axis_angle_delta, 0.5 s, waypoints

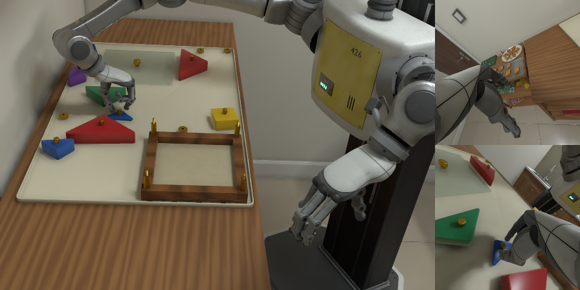R 601 -360 42, -1 0 -100, -100 5 1, 13, tips 15 30 134, 17 71 135, 6 47 81, -11 43 72. L 472 423 234, 0 0 -100, -100 0 0, 104, tips 9 10 133, 25 -112 135, 6 -113 135, -11 -113 131. Base. Camera 943 894 810, -39 -72 -57, -90 43 6

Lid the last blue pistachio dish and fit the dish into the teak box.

right position: -0.1 0.0 -1.0; gripper: 0.2; thumb: 0.0 0.6 0.1; index: 0.0 -1.0 0.0; middle: 0.0 0.0 0.0; ring: 0.0 0.0 0.0
left position: 0.0 0.0 0.0
base: 0.0 0.0 0.0
